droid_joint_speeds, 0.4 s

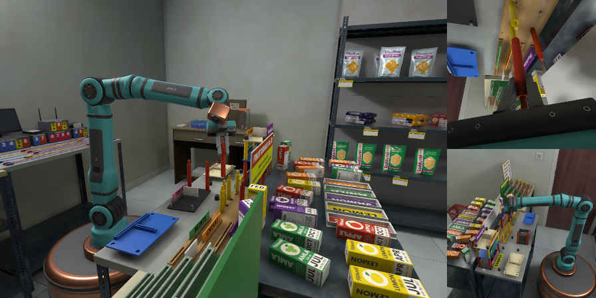R joints -44 -3 101 -35 71 78, 585 340 232, 53 -25 -81, 43 90 0, 17. Base. Camera 1304 -169 458, -79 56 -24, 57 82 1

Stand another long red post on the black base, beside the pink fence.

[0.09, -0.37, 0.47, -0.01, -0.13, -0.02, 1.00, 0.000, 0.000, 0.000]
